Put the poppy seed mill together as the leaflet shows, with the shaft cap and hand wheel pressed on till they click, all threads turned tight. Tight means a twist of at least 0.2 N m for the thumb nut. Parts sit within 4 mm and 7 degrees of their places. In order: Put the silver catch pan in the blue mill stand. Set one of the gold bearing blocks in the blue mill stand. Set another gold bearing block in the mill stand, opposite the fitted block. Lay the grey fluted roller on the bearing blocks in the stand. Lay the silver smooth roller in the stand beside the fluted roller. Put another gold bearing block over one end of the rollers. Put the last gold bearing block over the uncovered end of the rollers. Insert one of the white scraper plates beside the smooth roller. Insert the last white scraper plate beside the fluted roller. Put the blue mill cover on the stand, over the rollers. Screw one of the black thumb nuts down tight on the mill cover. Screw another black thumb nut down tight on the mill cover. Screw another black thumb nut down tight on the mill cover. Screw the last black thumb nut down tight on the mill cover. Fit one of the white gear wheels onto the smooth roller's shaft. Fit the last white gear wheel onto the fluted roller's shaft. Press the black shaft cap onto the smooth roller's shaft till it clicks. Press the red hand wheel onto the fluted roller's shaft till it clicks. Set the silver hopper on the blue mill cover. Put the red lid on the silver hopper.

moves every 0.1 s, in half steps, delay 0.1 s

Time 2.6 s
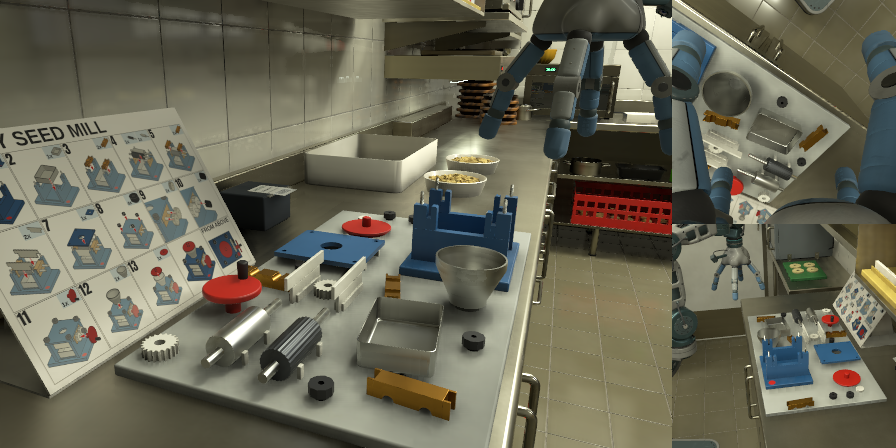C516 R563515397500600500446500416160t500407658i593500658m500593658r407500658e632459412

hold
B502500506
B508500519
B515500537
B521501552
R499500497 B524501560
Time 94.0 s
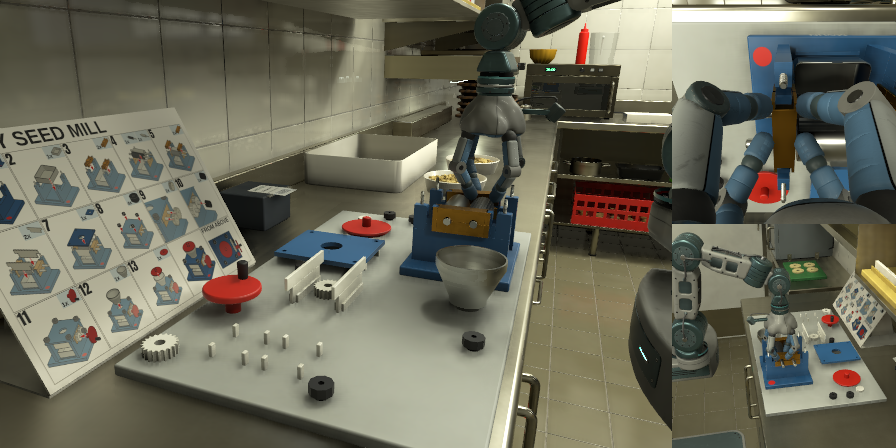C516 R563550474500600500407500463036t500473656i528500657m500528657r473500657e621460439

R500500500t500499500i501500500r498500500
R500496500t500498500i502500500m500501500r498500500
R500490500r498500500
R500482500t500498501m500502500r498500500
R500480500
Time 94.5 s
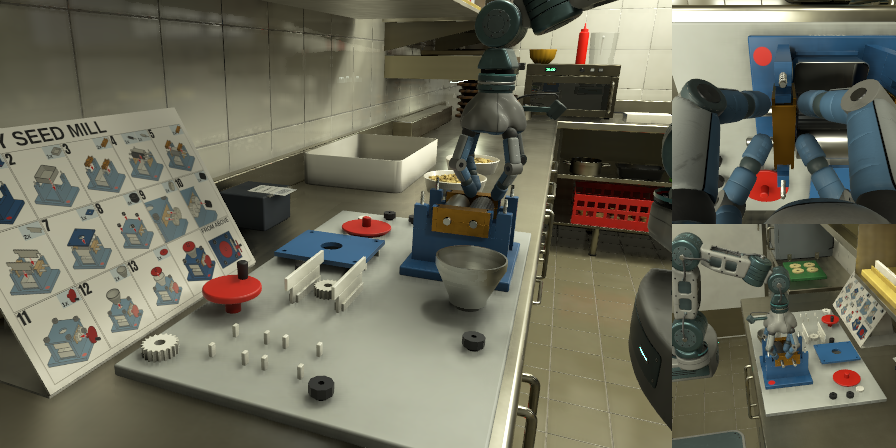C516 R563548474500600500407500463040t500470656i530500657m500529657r470500657e622460439

R500482500t500499501
R500486500i501500500
hold
hold
hold
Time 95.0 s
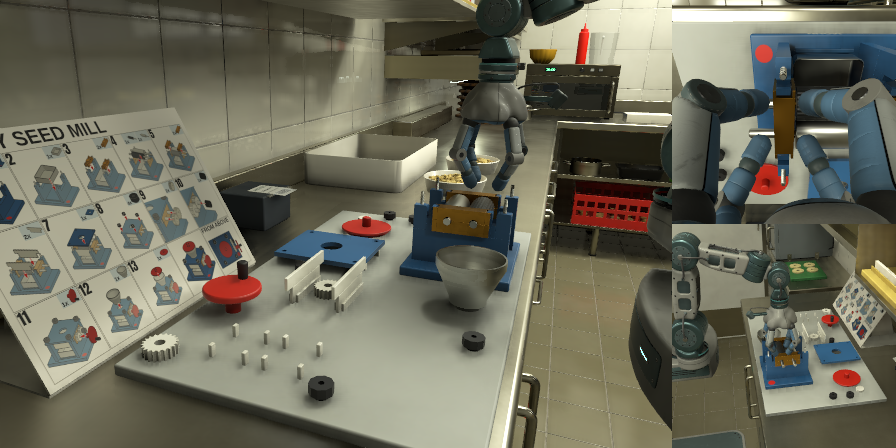C516 R563545474500600500407500463043t500469657i531500657m500531657r469500657e623459438

R493498493500506500500t500505500i496500500m500496500r504500500
R481494485500514500500
R464488472500526500500
R448484459500538500500i499500500m500499500r501500500
R433482445500550500500t500505498i494500498m500494498r506500498
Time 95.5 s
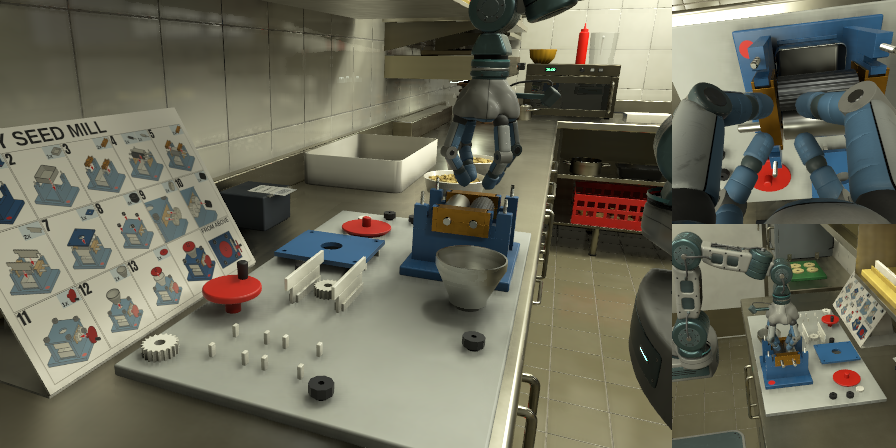C516 R556543469500600500402500480034t500474657i527500657m500527657r473500657e619459438

R422484437498560499500t500501500i498500501m500498501r502500501
R415488433498564499500t500504498i494500498m500494498r506500498
R415492433500564500500t500498501i502500501m500502501r498500501
R418502432499562502500i501500501m500501501r499500501
R419514433499562502500
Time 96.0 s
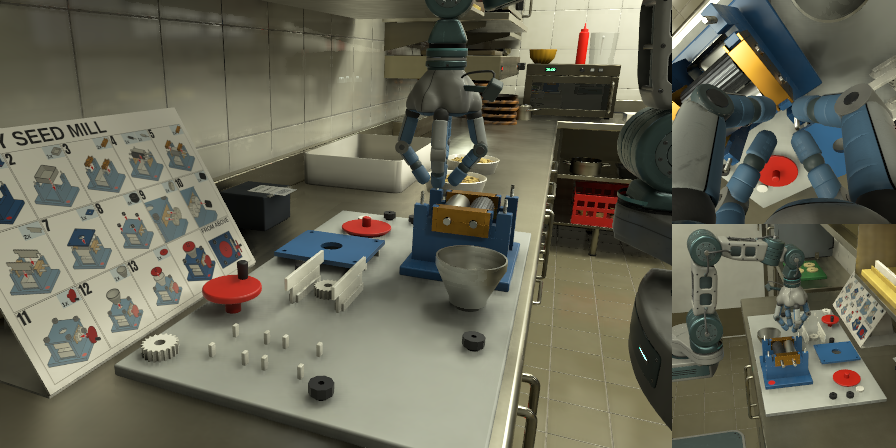C516 R537540453501600500405500531028t500476657i524500656m500524656r476500656e607460437

R418526435499562502500r499500501
R419534438500560500500e423514490
R422540437500558500500
R425542439501558503500
R432540444501552503500
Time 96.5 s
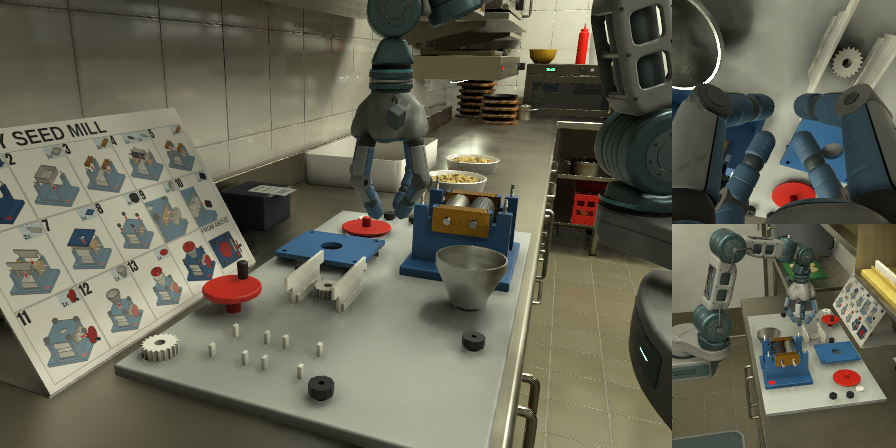C516 R513549434501600500440500580031t500475657i525500658m500525658r475500658e582463433

R442534453501544503500
R460522469499532502500
R476514482499520502500
R489506491
R497502498
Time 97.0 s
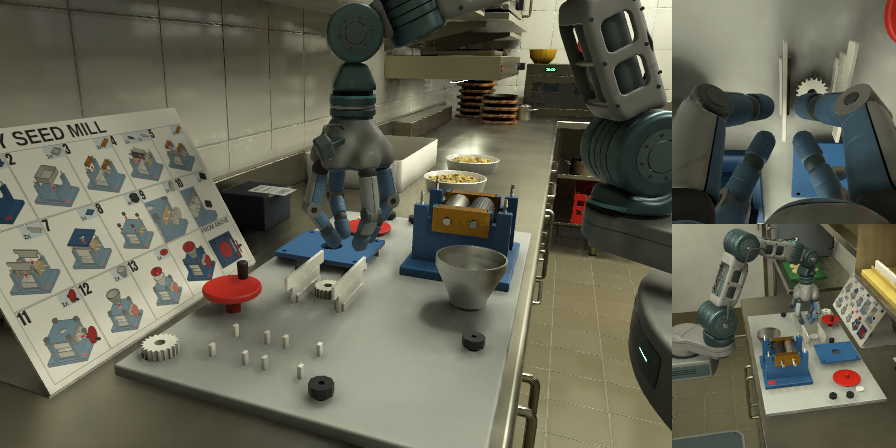C516 R504555427501600500462500593031t500475657i525500658m500525658r475500658e572466429

hold
hold
R502506501
R502516501
R500532500500502500500
R500542500
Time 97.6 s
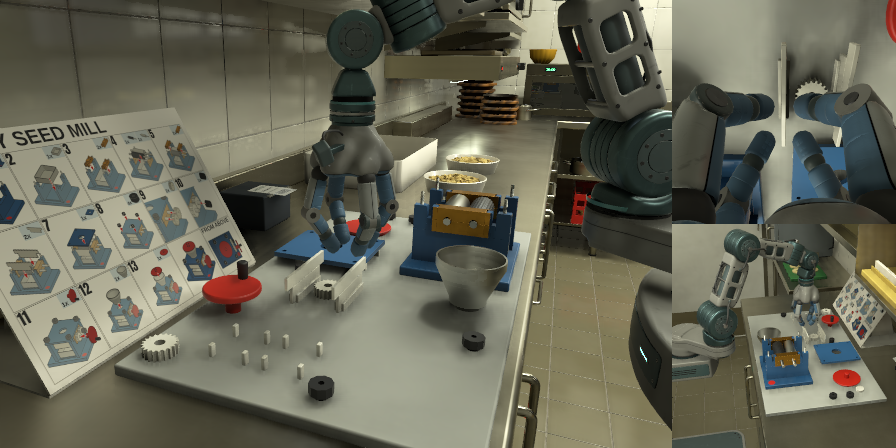C516 R503559427500600500463500593031t500475657i525500658m500525658r475500658e570467429

R500544500
R502538501
R500526500
R500516500
hold
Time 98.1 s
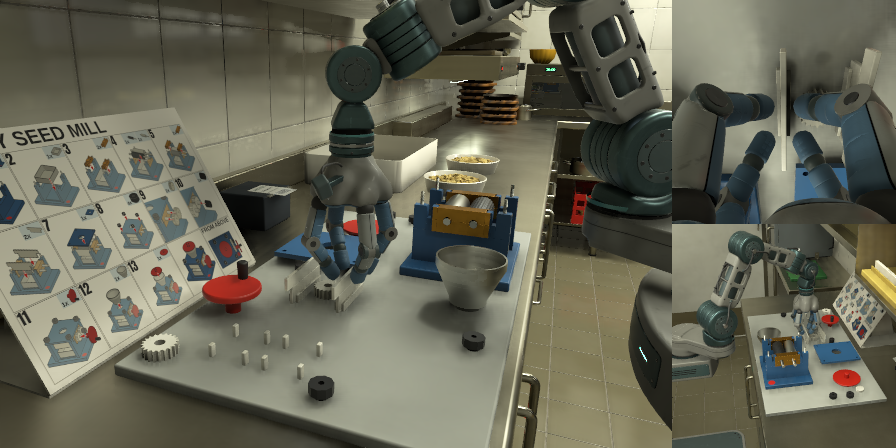C516 R503567427500600500463500593031t500475657i525500658m500525658r475500658e567468429

hold
hold
Rt500505500i494500500m500495500r505500500
hold
Rt500505500i494500500m500494500r506500500
Rt500505500i494500500m500494500r506500500
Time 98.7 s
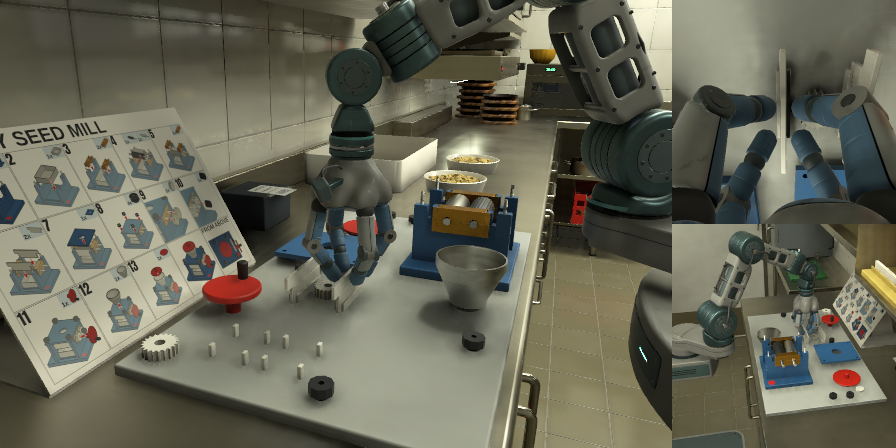C516 R503567427500600500463500593025t500478657i522500658m500522658r478500658e567468429

Rt500505500i494500500m500494500r506500500
Rt500505500i494500500m500494500r506500500
Rt500505500i494500500m500494500r506500500
Rt500501500i499500500m500497500r501500500
Rt500505497i491500495m500491495r509500495
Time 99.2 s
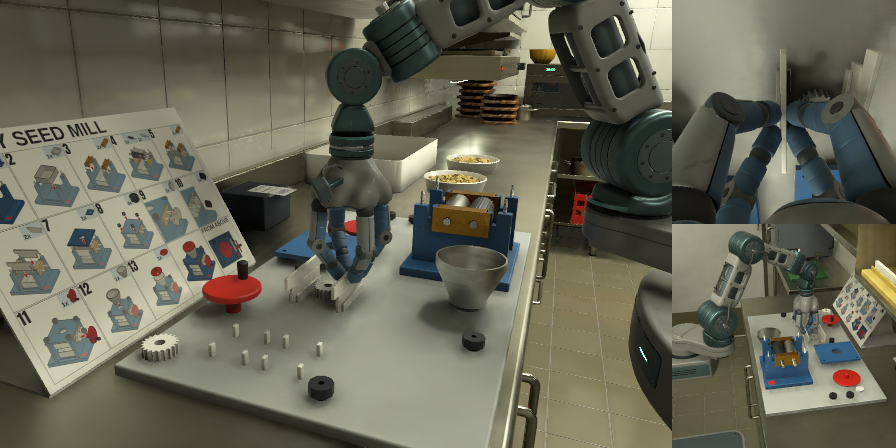C516 R503567427500600500463500593012t500484658i515500658m500515658r485500658e567468429

Rt500511493i482500489m500483489r517500489
Rt500515491i476500485m500477485r523500485
Ri478500487m500479487r522500487
R500496500t500512493i479500487
R500492500
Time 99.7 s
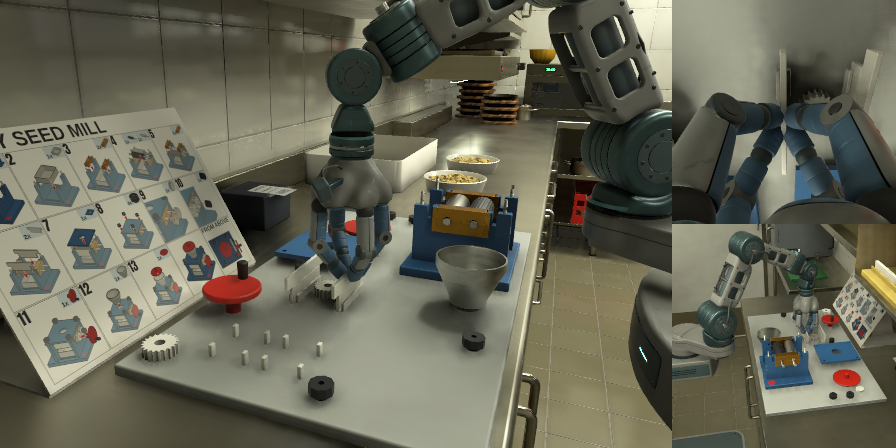C516 R503567427500600500463500593007t500487656i512500657m500513657r487500657e567468429

R502480501
R503462502
R508444510
R517430521
R532426535
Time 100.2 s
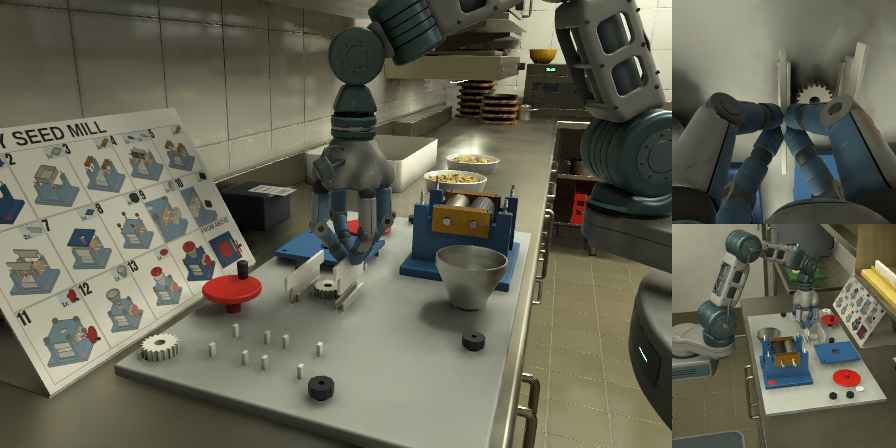C516 R505558428500600500463500593007t500487656i512500657m500513657r487500657e573465430

R543428547
R549430556
R553432561
R557434563
R558438564e558492521
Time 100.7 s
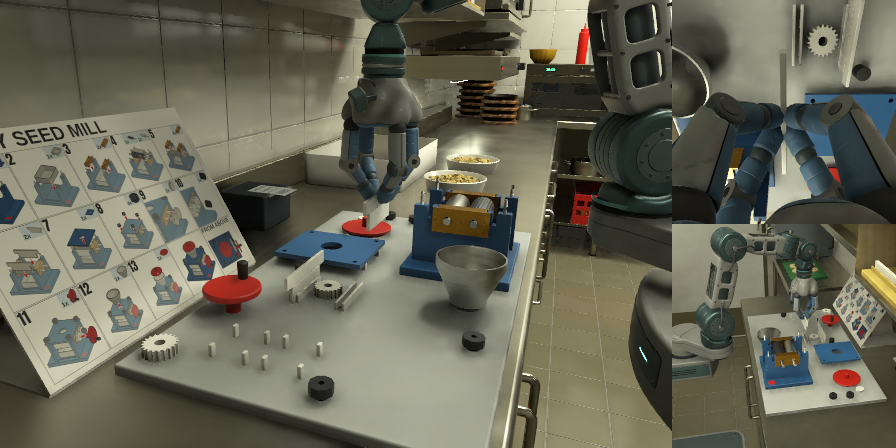C516 R515540440500600500463500593007t500487656i512500657m500513657r487500657e586462433

R560444565
R562456569
R562472569
R562490569
R555510562
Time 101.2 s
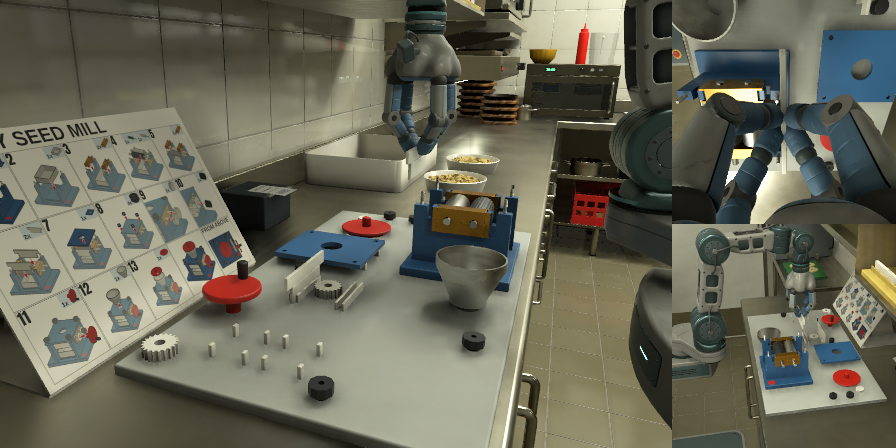C516 R533527459500600500463500593007t500487656i512500657m500513657r487500657e604460438

R540528548
R526540529
R515544514
R506538506
R499528502
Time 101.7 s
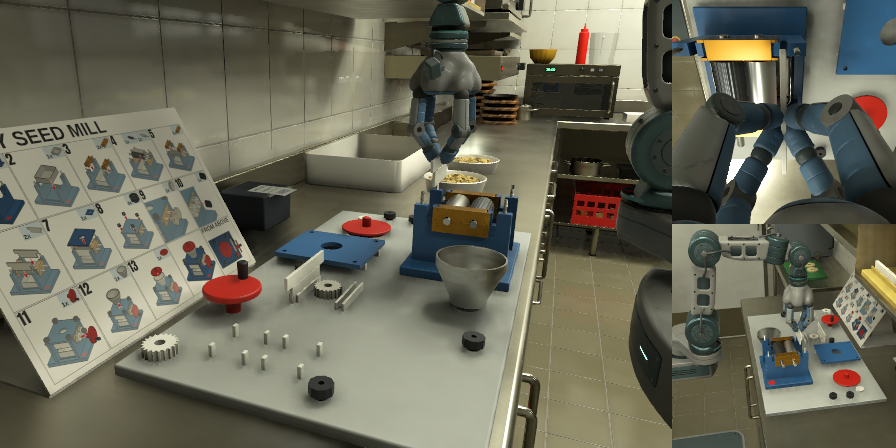C516 R542536469500600500463500593007t500487656i512500657m500513657r487500657e607460440

R498516499
hold
hold
hold
R502504501
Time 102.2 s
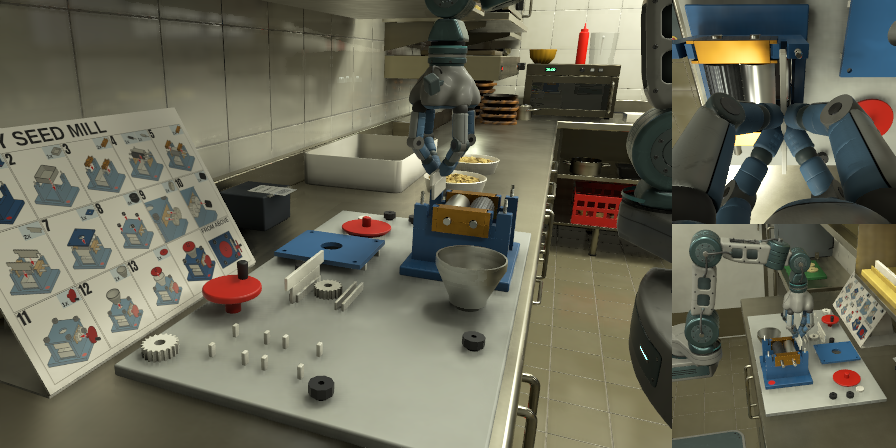C516 R542539469500600500463500593007t500487656i512500657m500513657r487500657e606460440

R501510503
R499520502
R500530500
R500532500
R500530500
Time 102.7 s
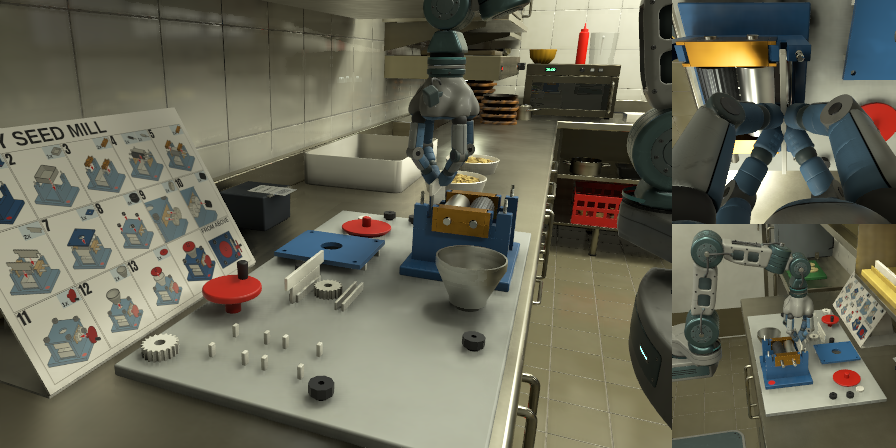C516 R542545469500600500463500593007t500487656i512500657m500513657r487500657e605460441

R500520500
R501512498
R500504500
hold
hold
hold
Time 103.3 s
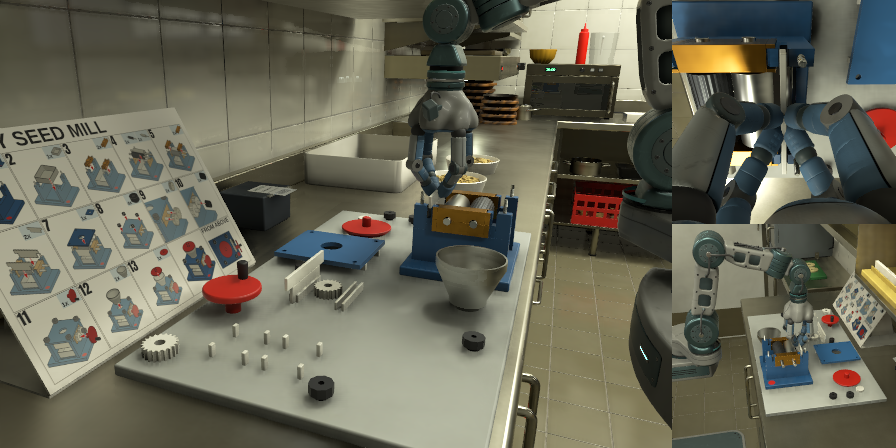C516 R542548469500600500463500593007t500487656i512500657m500513657r487500657e604460441

R500506500
R500514500
R500516500
R500512500
R500506500
hold
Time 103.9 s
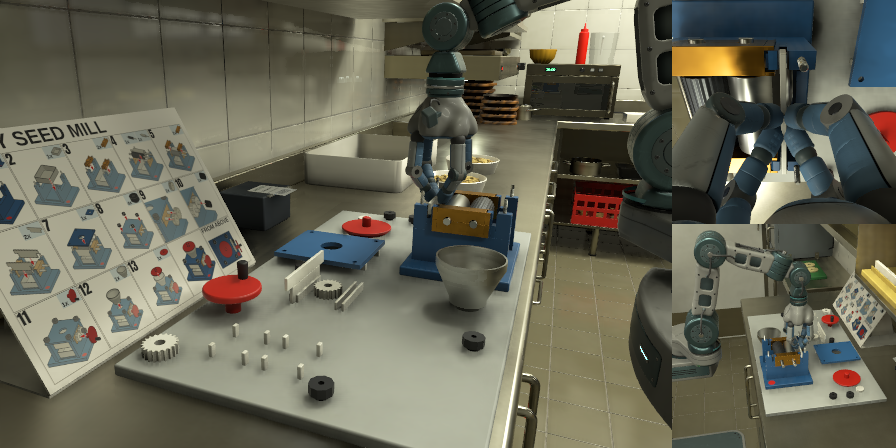C516 R542551469500600500463500593007t500487656i512500657m500513657r487500657e603460441

hold
Rt500506497i489500494m500489494r511500494
Rt500501500i501500500m500499500r499500500
Rt500498500i502500500m500502500r498500500
Rt500496500i503500500m500504500r496500500
Rr497500500
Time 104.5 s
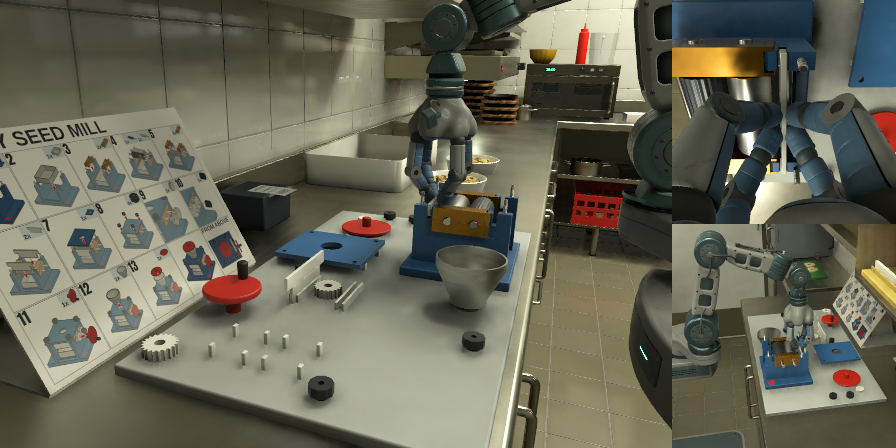C516 R542551469500600500463500593012t500485656i515500657m500515657r485500657e603460441

hold
hold
Rr497500501
R501500498
R501496498t500497501
R501490498r496500502
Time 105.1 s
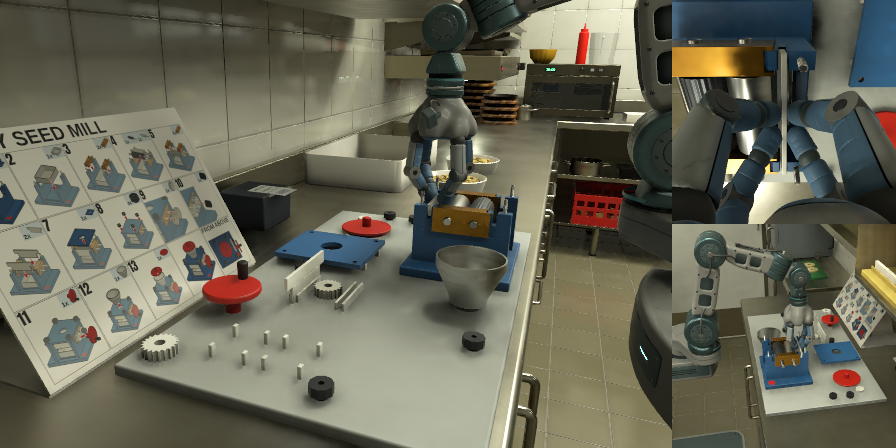C516 R542551469500600500463500593015t500484656i517500657m500517657r484500656e604460441

R500482500r497500501
R499478502t500501500i502500500m500501500
R500482500t500500501
R500488500i503500500m500502500
hold
